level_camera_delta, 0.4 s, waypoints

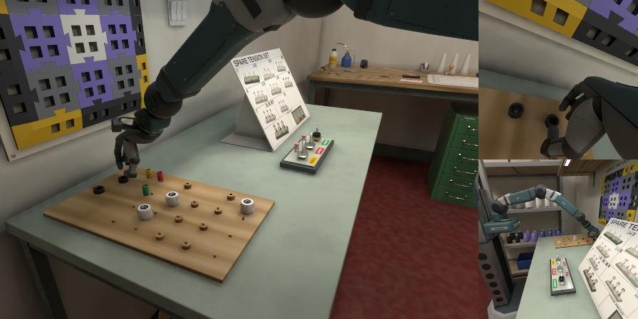R -278 343 656, -22 96 -17, -62 0 79, 18, tips 17 24 106, 17 70 107, 7 44 74. Base. Camera 375, 0 42 91, 100 0 0

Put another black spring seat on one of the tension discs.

R493528505500500500501t500500500i500500500m500500500 B500500500
